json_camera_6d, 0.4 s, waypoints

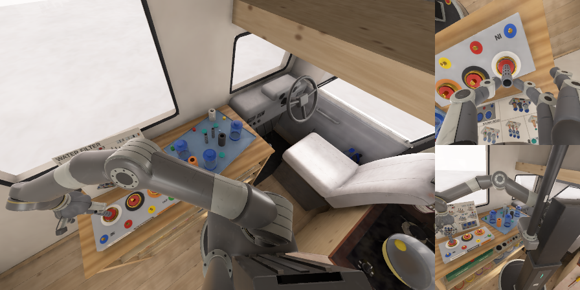R -569 305 673, -2 55 83, -99 10 -9, 25, tips 0 -26 176, 30 94 176, 0 22 178, -30 95 176. Base. Camera 898, 0 -55 -84
{"arm": {"position": [-0.569, 0.305, 0.673], "rotation": [0.129, 0.830, -0.543, -0.991, 0.096, -0.089], "gripper": 0.025, "thumb": [0.000, -0.026, 0.176], "index": [0.030, 0.094, 0.176], "middle": [0.000, 0.022, 0.178], "ring": [-0.030, 0.095, 0.176]}, "base": [0.000, 0.000, 0.000]}

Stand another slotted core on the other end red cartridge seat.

{"arm": {"position": [-0.537, 0.235, 0.624], "rotation": [0.129, 0.829, -0.544, -0.991, 0.097, -0.088], "gripper": 0.047, "thumb": [0.000, -0.037, 0.176], "index": [0.030, 0.117, 0.163], "middle": [0.000, 0.034, 0.178], "ring": [-0.030, 0.122, 0.159]}, "base": [0.000, 0.000, 0.000]}
